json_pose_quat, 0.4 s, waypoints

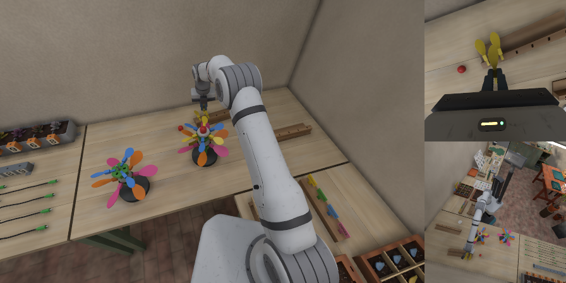R 689 349 133, 10 3 -99, 29 -96 1, 8. Base. Head 11 53. Camera -4 165 801, 59 12 -80, 20 -98 0
{"arm": {"position": [0.689, 0.349, 0.133], "rotation": [0.005, -0.988, -0.145, -0.054], "gripper": 0.008}, "base": [0.000, 0.000, 0.000], "head": [0.199, 0.930]}

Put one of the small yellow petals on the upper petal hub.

{"arm": {"position": [0.568, 0.422, 0.171], "rotation": [-0.008, -0.993, 0.101, -0.053], "gripper": 0.006}}
